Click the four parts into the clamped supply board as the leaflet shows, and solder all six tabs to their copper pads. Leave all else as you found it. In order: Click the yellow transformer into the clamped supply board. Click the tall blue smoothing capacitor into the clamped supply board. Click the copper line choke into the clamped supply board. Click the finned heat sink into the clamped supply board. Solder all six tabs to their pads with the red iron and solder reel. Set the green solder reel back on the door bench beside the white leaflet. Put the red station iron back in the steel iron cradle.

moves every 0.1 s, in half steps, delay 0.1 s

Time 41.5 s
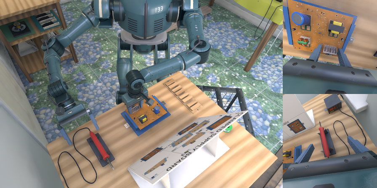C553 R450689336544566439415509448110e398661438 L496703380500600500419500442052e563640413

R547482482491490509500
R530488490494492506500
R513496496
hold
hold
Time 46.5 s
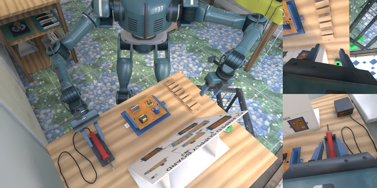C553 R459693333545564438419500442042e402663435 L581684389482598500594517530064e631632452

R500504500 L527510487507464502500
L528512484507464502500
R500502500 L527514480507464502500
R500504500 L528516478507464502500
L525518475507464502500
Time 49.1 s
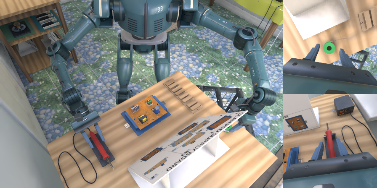C553 R459697333545564438419500442042e402664435 L603704361474597500501500600064e618640435

R502534499 L499532498498498501500
R500532500 L499530498
R498524501 L500526500500500500500
R500514500 L500514500
hold
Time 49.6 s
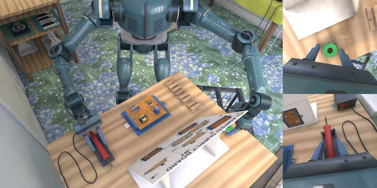C553 R459705333545564437419500442042e403667436 L603711361474597500500500600064e618643434

hold
R498500501500500500468 L500500500500500500476
hold
hold
hold
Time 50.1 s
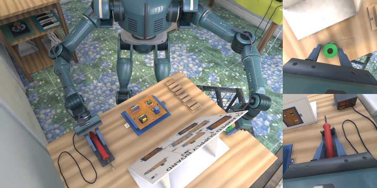C553 R459705333545564437419500442025e403667436 L603712361474597500500500600047e618643434

hold
R500500500
hold
hold
R500496500 L496486508
R500492500 L492472513500502500500
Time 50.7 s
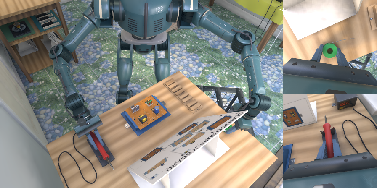C553 R459705333545564438419500442019e403667436 L603711361474597500500500600042e618643435

R500486500 L489472518498512501500
R500484500 L489482523496524501500
R500480500 L489490525496532501500
R500476500 L487490523496536501500
R500474500502500499500 L485488526496538501500
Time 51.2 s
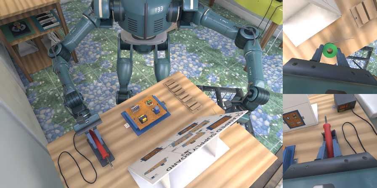C553 R459700333545564437419500442019e402666436 L600706367474596503523503597042e622641439

R501472504504500501500 L484488528496536501500
R506470511506500500500 L483488531496536501500
R508474518506498500500 L483488531496536501500
R509482520509498501500 L481488532497536503500
R507488521511498503500 L482488534497536503500
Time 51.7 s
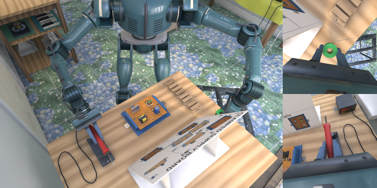C553 R460693337545568442419503441019e401662435 L595703376474596508555507583042e626639443

R507492521511498503500 L482488534495536504500
R507490521511500503500e499492498 L481486532496536506500e511490513
R509490522513498502500e499484496 L480486530497536505500
R509490522513498502500 L480488528497536505500
R508490525513498502500 L480490528496536506500
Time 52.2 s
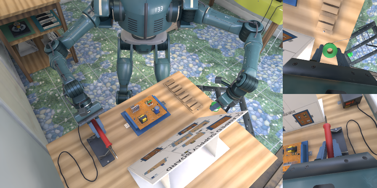C553 R463691342544575451420508441019e401659434 L589699384474596514579513559042e628638447

R511490526513500502500 L477488527496536506500
R511488528513500502500 L473486526496536506500
R511488528513498502500 L471486527496536506500
R512488530513498502500 L468484525496536508500
R514488529513498502500 L466484524498534507500
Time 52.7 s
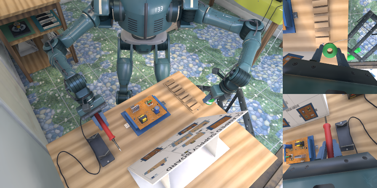C553 R466688350543582461420514441019e401656433 L582696391474595518594520528042e629637448

R514488529511498503500 L463484523498534507500
R512490530511500503500 L461484522496536508500
R512490530513500502500 L458484520494536508500
R513488527513498502500 L458484518497536509500
R516488528513498502500 L457482516497534509500
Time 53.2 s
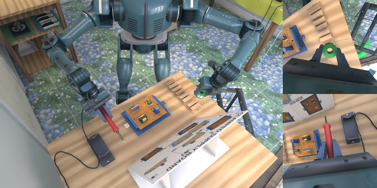C553 R469685358541587471420519442019e402654432 L571691397475594524596527495042e628637446

R514490529511500503500 L457484516497534509500
R514490529512500504500 L458484518497536509500e485494482
R516490528514498504500 L458484518497536509500e486488484
R516490528513498502500 L457484516495534510500e486492484
R516490528513500502500 L457484516496534512500
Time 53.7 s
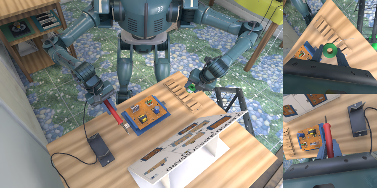C553 R473682366539590482420523444019e403652430 L559687402475592529586535463042e624635441

R516490528512500504500 L457484516497534511500
R516492528512498504500 L459488516497534511500
R516492528511498503500 L458492514496534512500
R518490528513500502500 L460494513496534512500
R518490528514500504500e511486490 L466494511496534512500
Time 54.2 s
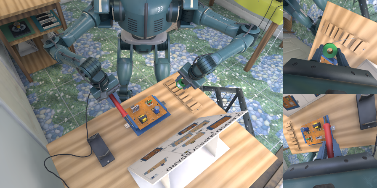C553 R478680374536593493420527447019e406650428 L548684406475591534565541436042e619636435

R518492528512500504500 L472496511498534513500
R518492528512498504500 L480498509498534513500
R518492528512498504500 L483500506496532514500
R518490528512500504500 L484502503496532514500
R518490528514500504500 L485502505496534514500
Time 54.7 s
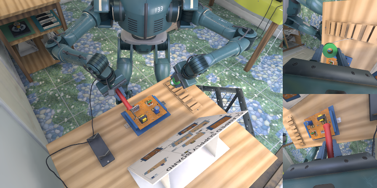C553 R482677382532595504419529450019e410647425 L542683408475589539536546418042e615638432

R518492528513500502500 L485502505496534514500
R518492528511500503500 L485502505497532516500
R518490528512498504500 L485502505497532516500
R518490528512498504500 L485502505497532516500
R518492528512500504500 L485504505497534516500
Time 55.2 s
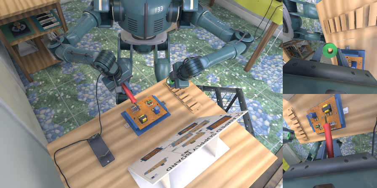C553 R487675389528595516418533453019e414646423 L538684409476587544502545411042e611641429

R515492527512500504500 L484504503497534516500
R515492527512500504500 L486504503497532516500e486504490
R515492525512500504500e518490490 L487506504497530516500
R514492523512498504500e513486494 L487504504496530518500
R513492521512498504500e513484494 L486504503496532518500
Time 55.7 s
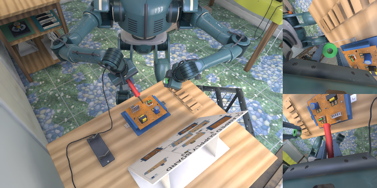C553 R491673396524593527417534456019e418644420 L534685410476584548467540414042e608643427

R513496519512500504500e511484494 L488506502497532518500
R513494519512500504500e513484494 L489506504497532518500
R513494519510500505500e515486493 L489504504497532518500
R511496520510500505500e509484495 L489504504496530518500
R511502520509500503500e507486496 L491504503498530520500
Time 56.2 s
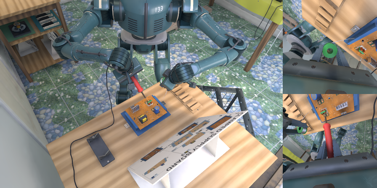C553 R495672402520591537415534460019e421640419 L530687411477582552437529428042e604647425

R512506517507500502500e505492496 L491502503498530520500
R508512510505498503500 L490504501496530520500
R503516503 L492506501496530520500
R502516499503500501500 L491504503497528518500
R504514499 L486506503499522515500
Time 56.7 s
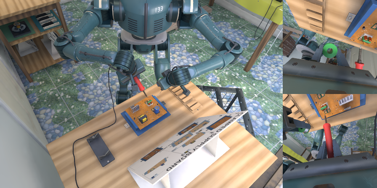C553 R497675404518590541415535461019e423640418 L528688412478579557415513448042e601650423

R504510499 L482514497499512509500
R501506497 L481520494
L488514496
R500502500 L496506499500500500500
L500500500
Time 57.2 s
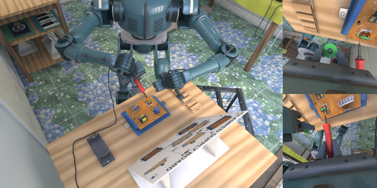C553 R497677404518589541415535461019e423641418 L524691411478579558412509453042e598653422

hold
hold
R500508500 L496506495
R502516499 L493514492
R502518499 L491514492
R503514501 L494510496
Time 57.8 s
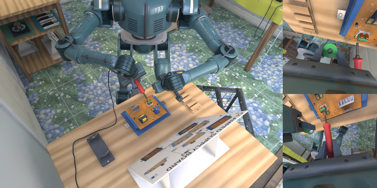C553 R497680404518590541415535461019e423643418 L523693410478579558412510453042e596653421

R503510501 L497508497
R500506500 L499506498
hold
hold
hold
